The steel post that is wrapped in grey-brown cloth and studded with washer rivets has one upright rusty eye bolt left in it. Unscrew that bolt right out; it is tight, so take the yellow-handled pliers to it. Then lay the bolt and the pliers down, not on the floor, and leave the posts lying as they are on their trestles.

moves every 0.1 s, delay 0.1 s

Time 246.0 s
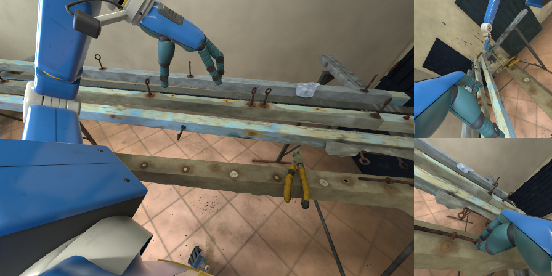C546 R635588297490599505552501585000t512540624i517550625m507545563e630517192 L497539332508598518400509498096t515513623i521394624m504393625e413553328

hold
hold
hold
hold
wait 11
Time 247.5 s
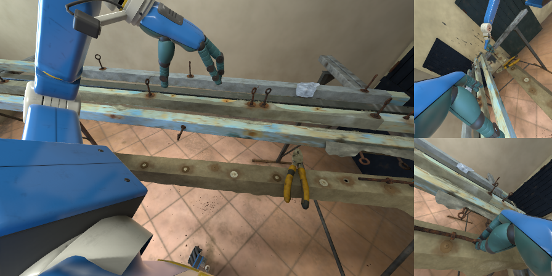C546 R635588297490599505552501585000t513540625i517549625m507545563e630517192 L497539332508598518400509498096t515513623i521394624m504393625e413553328

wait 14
R499498498501499500500
R499498497501498500500
R499498496500497500500
R499499496500497500500
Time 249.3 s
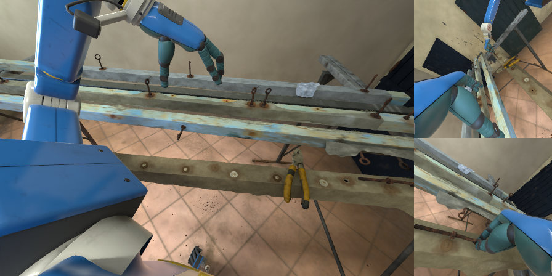C546 R635588296490599506551500586000t513540625i517549625m507545563e630517191 L497539332508598518400509498096t515513623i521394624m504393625e413553328

hold
hold
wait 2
Rt502508498i501496499
Rt500503499i500499499
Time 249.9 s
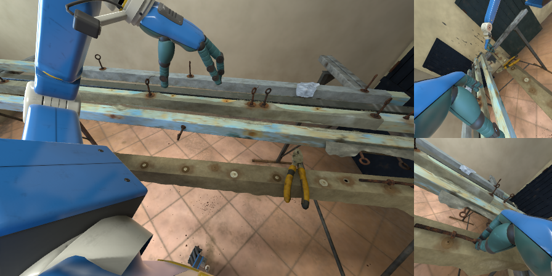C546 R635588296490599506549500587000t513540625i517549625m507545563e630517191 L497539332508598518400509498096t515513623i521394624m504393625e413553328

Rt500499500i500501500
Rt500496500i499502501
Rt500494500i499504501
Rt501484500i498518500m500499505
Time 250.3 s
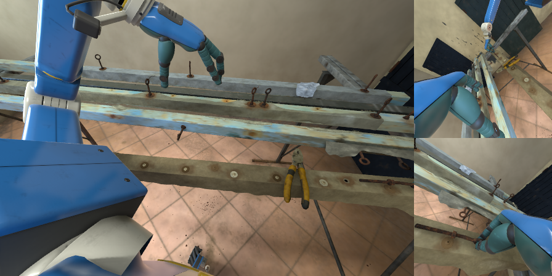C546 R635588296490599506549500587000t512539625i517551625m507545563e630517191 L497539332508598518400509498096t515513623i521394624m504393625e413553328

Rt502477500i499525500m500500506
Rt502482500i499522500m500500506
Ri500514499m499501504
Rt501497499m499499505
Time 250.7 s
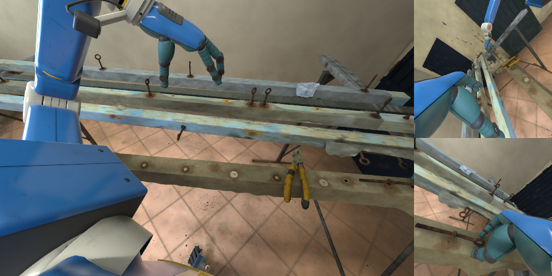C546 R635588296490599506549500587024t514519625i515573626m507545569e630517191 L497539332508598518400509498096t515513623i521394624m504393625e413553328

hold
Rm500499503
hold
hold
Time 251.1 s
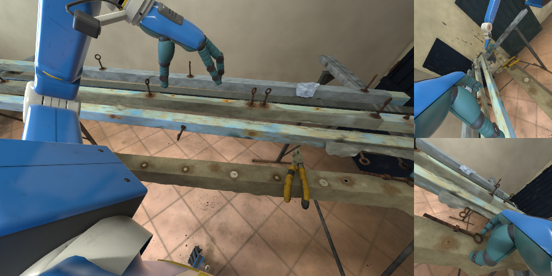C546 R635588296490599506549500587029t515517624i515578625m506544574e630517191 L497539332508598518400509498096t515513623i521394624m504393625e413553328

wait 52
R499493499
R499487499
R499479499
R500474498
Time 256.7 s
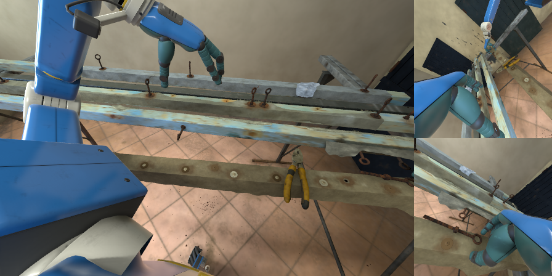C546 R635586296490599506549500587029t515517624i515578625m506544574e630517190 L497539332508598518400509498096t515513623i521394624m504393625e413553328

R500465499
R499458499
R499453499
R499454499
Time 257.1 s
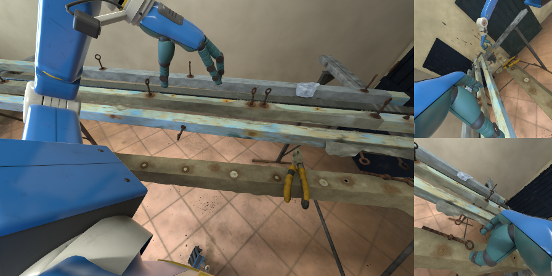C546 R635573296490599506549500587029t515517624i515578625m506544574e629516188 L497539332508598518400509498096t515513623i521394624m504393625e413553328

R499453499
R499457499
R499471499
hold
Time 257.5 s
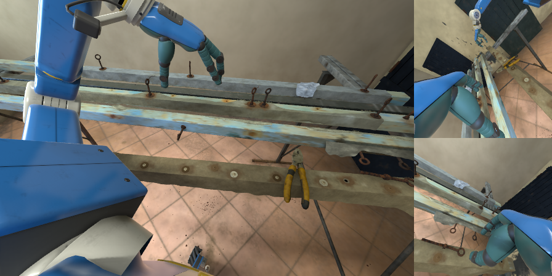C546 R635555296490599506549500587029t515517624i515578625m506544574e628514188 L497539332508598518400509498096t515513623i521394624m504393625e413553328

hold
R500499499
hold
hold
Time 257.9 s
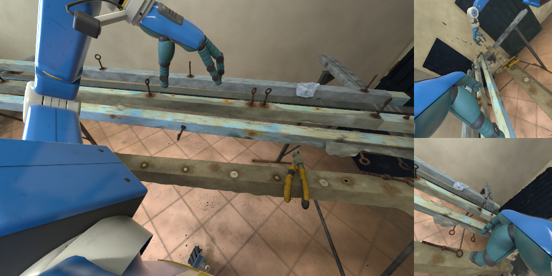C546 R635553296490599506549500587029t515517624i515578625m506544574e628513188 L497539332508598518400509498096t515513623i521394624m504393625e413553328

hold
hold
hold
hold
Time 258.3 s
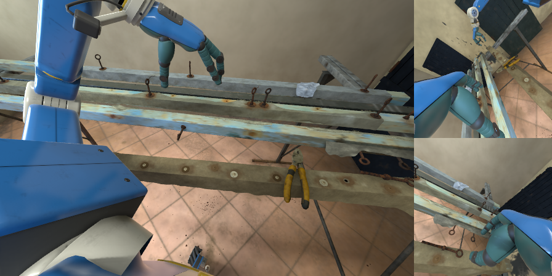C546 R635553296490599506549500587029t515517624i515578625m506544574e628513188 L497539332508598518400509498096t515513623i521394624m504393625e413553328

hold
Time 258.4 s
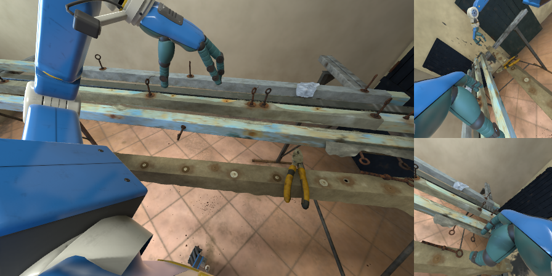C546 R635553296490599506549500587029t515517624i515578625m506544574e628513188 L497539332508598518400509498096t515513623i521394624m504393625e413553328

hold
hold
hold
hold
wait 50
done
